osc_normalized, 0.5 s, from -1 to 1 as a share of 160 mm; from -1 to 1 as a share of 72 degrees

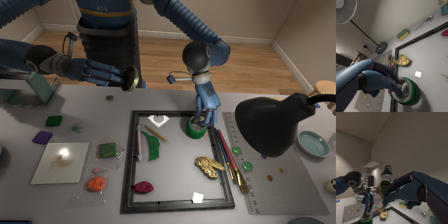R 744 216 1014, -11 89 -44, 71 38 59, 0, tips 15 33 144, 25 47 142, 7 49 142, -10 36 58. L 762 490 852, 0 0 -100, -81 -58 0, 17, tips 14 -25 144, 24 -53 142, 6 -62 142, -9 -36 58. Camera 1150 332 1358, -63 6 -77, 1 100 7

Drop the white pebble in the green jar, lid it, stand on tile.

[0.000, -0.001, 0.000, 0.000, 0.000, 0.000, 1.00, 0.000, 0.000, 0.000, 0.000, 0.000, 0.000, 0.000, 0.000, 0.000, 0.000, 0.000, 0.000, -0.005, 0.001, -0.016, 0.000, 0.000, 0.000, 0.64, -0.010, 0.115, 0.001, 0.008, -0.056, 0.017, 0.001, -0.069, 0.022, 0.000, 0.000, 0.000]
